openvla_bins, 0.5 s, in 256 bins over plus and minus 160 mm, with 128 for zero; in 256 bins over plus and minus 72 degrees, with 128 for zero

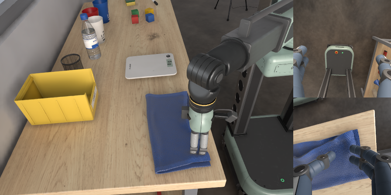R 141 123 629, 8 72 69, -15 69 -70, 25, tips 0 -21 145, 12 22 146, -12 21 146. L 703 89 386, 9 74 67, -100 9 4, 126, tips 0 75 145, 12 -74 147, -12 -74 147. Camera 1486, -9 -74 -67

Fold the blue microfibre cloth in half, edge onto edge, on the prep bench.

113 92 162 130 182 177 58 128 123 130 128 132 129 128 132 129 128 128 128 128 128 128 255 128 128 128 128 128 128 128 128 128
